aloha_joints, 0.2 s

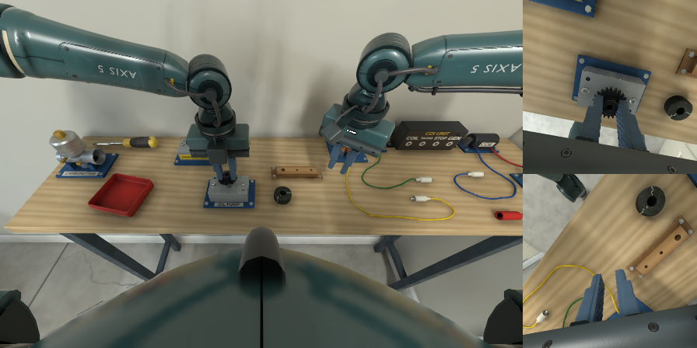R joints 112 44 -111 115 -78 79 102, 406 -168 1009, 1 0 -100, 58 81 0, 17. L joints 111 27 -114 109 -75 71 -104, 405 79 981, -2 0 -100, 0 -100 0, 19. Torso joints 411. Base. Head 0 50. Camera 107 0 1335, 64 0 -77, 0 -100 0
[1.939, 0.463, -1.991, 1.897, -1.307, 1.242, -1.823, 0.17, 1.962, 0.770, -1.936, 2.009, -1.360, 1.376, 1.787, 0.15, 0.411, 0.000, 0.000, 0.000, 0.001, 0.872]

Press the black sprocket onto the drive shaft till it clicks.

[1.931, 0.462, -1.996, 1.899, -1.319, 1.233, -1.818, 0.00, 1.962, 0.770, -1.936, 2.009, -1.361, 1.376, 1.787, 0.15, 0.411, 0.000, 0.000, 0.000, 0.001, 0.871]
